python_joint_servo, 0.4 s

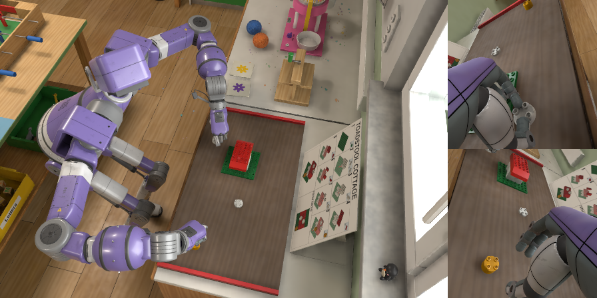R joints 95 84 -53 99 118 -75 -53, 459 -363 130, 0 0 -100, 43 90 0, 44, tips 15 17 124, 24 76 125, 6 76 125, -10 40 66. L joints 113 63 -89 129 79 -47 1, 421 97 44, 1 -3 -100, -40 92 -3, 7, tips 17 -31 106, 18 -62 108, 6 -43 67, -10 -40 59. Torso joints 292. Base. Camera 664 -801 1290, -13 56 -81, 97 24 0
right.servo_j([1.662, 1.473, -0.926, 1.722, 2.053, -1.303, -0.933])
right.gripper.move(0.044)
right.move_thumb(0.015, 0.017, 0.124)
right.move_index(0.024, 0.076, 0.125)
right.move_middle(0.006, 0.076, 0.125)
right.move_ring(-0.010, 0.040, 0.066)
left.servo_j([1.964, 1.095, -1.558, 2.260, 1.376, -0.822, 0.009])
left.gripper.move(0.007)
left.move_thumb(0.017, -0.031, 0.106)
left.move_index(0.018, -0.062, 0.108)
left.move_middle(0.006, -0.043, 0.067)
left.move_ring(-0.010, -0.040, 0.059)
torso.move(0.292)
base.move(0.000, 0.000, 0.000)

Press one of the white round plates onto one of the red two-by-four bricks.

left.servo_j([2.080, 0.884, -1.476, 1.924, 1.807, -0.994, -0.474])
left.gripper.move(0.000)
left.move_thumb(0.017, -0.034, 0.105)
left.move_index(0.019, -0.058, 0.106)
left.move_middle(0.006, -0.044, 0.065)
left.move_ring(-0.010, -0.042, 0.057)
